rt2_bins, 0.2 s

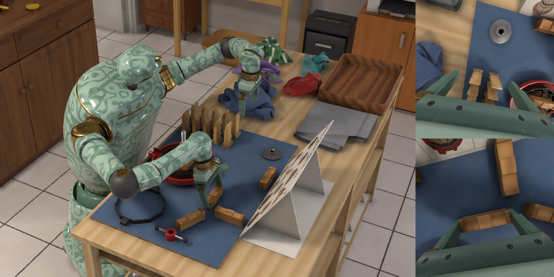R 585 -136 37, 25 2 -97, 3 -100 -1, 99. L 540 241 184, -1 1 -100, 1 -100 -1, 110. Base. Camera 1235 -1454 1297, -37 73 -57, 89 46 1

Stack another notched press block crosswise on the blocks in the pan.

0 128 128 128 128 128 128 48 128 128 128 128 128 128 0 128 128 128
